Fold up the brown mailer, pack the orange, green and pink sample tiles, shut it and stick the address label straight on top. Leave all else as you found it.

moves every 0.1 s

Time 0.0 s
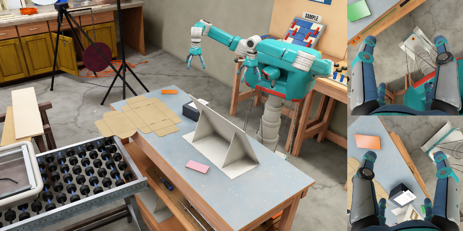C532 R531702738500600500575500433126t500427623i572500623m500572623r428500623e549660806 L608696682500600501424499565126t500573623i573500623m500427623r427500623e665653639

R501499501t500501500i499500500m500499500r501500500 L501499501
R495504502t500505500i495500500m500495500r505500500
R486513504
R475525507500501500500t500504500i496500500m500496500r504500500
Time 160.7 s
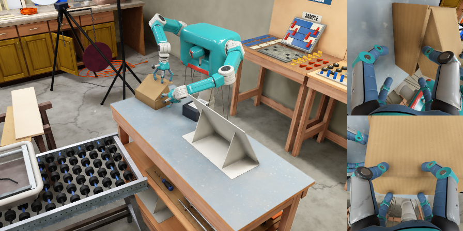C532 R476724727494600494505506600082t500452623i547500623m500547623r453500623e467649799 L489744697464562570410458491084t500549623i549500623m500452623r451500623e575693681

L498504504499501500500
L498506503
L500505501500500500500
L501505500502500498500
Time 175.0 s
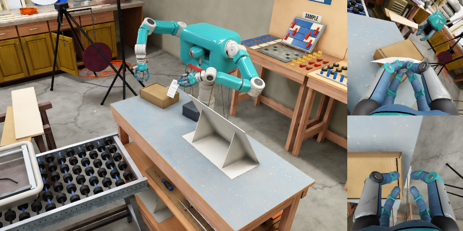C532 R441730741500600500499500600033t500477623i523500623m500523623r477500623e450659810 L503718705412539526467409524000t500507623i507500624m500493623r493500622e619717686

L460506536497499503500i488502493m499510494
L462504537i488502493m499510495
L466501533499500501500i488502493m499510495
L474500525i488502493m499510495
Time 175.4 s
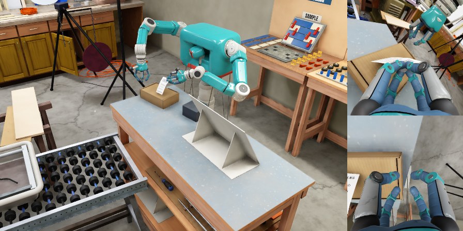C532 R441731741500600500499500600033t500477623i523500623m500523623r477500623e450659810 L486720720410537525470409527000t500507623i507500624m500493623r493500622e598727689

L485500516i488502493m499510495
L495499507i488502493m499510495r509500495
L500498502i488502493m499510495
Li488502493m499510494
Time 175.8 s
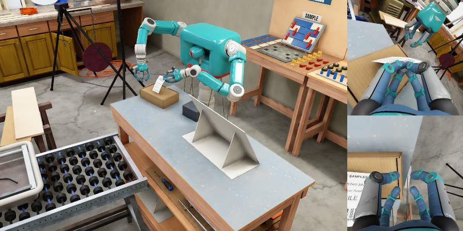C532 R441730741500600500499500600033t500477623i523500623m500523623r477500623e450659810 L481721724410537525470409527000t500507623i507500624m500493623r493500622e593729691

Li488502493m499510494
L501502500499497504500i488502493m499510494
L501507501497492512500i488502493m499510495
L501508502497490516500i488502493m499510495
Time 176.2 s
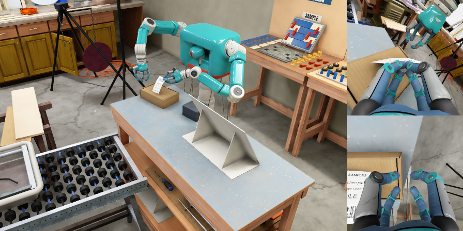C532 R441731741500600500499500600033t500477623i523500623m500523623r477500623e450659810 L481722724407530519476407527000t500507623i507500624m500493623r493500622e595735695

L502506501497491514500i488503493m499510495
L501504500498494509500i488503493m499510495
Li488503493m499510495
Li488503493m499510495
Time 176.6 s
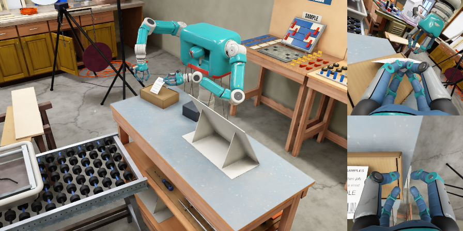C532 R441730741500600500499500600033t500477623i523500623m500523623r477500623e450659810 L481725724402517510486405528000t500507623i507500624m500493623r493500622e598744704

L501498501i488503493m499510494
Li488503493m498510494
L501503501i488503493m498510494
L501510502i488503493m498510495
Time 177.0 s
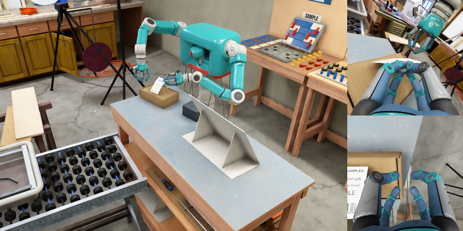C532 R441730741500600500499500600033t500477623i523500623m500523623r477500623e450659810 L482725724402517510486405528000t500507623i507500624m500493623r493500622e599745705

L502513503500502497500i488503493m498510495
L504512504500504492500i488503493m498509495
R507500495 L504510503501507488500i488503493m498510495
R519501484500499500500 L503508503501508485500i488503493m498510495
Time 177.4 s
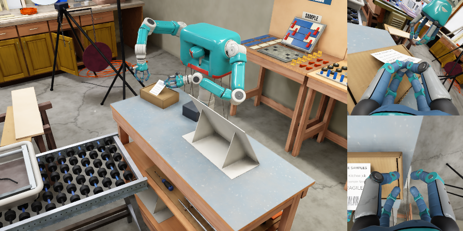C532 R442731740500600500499500600033t500477623i523500623m500523623r477500623e450660810 L483731725405527516478407529000t500507623i507500624m500493623r493500622e599741701

R528502476 L503507502501509484500i488503493m498509495
R530503474 L503507503501509484500i488503493m498509495
R530503475500499500500 L502507502501509484500t499495497i488503493m498509495
R530503475 L501506501501509484500i488503493m498509495
